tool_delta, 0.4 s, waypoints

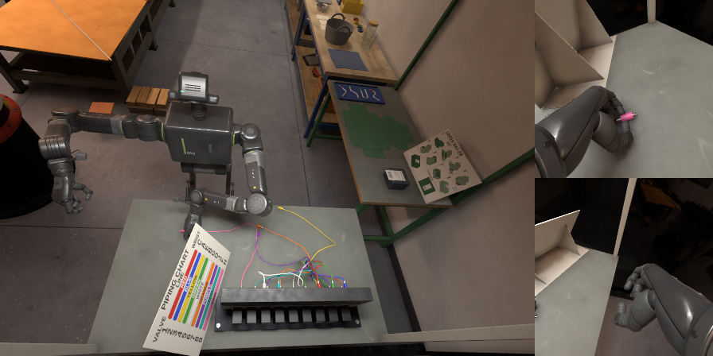R -539 894 430, 36 93 -6, -15 -1 -99, 15, tips 17 26 106, 17 68 108, 7 43 74, -10 40 66, -22 39 60. L -231 1210 470, -35 93 -5, -13 0 99, 4, tips 18 -32 107, 18 -59 108, 7 -44 74, -10 -40 66, -22 -39 59. Base. Camera 2057, 12 81 57, 99 -15 0

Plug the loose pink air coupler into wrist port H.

R500500500499500500501t500500500i500501500m500500499r500500499l500500500 L500500500500500500496t501488494i502512494m500500497r500500497l501500498 B500500500
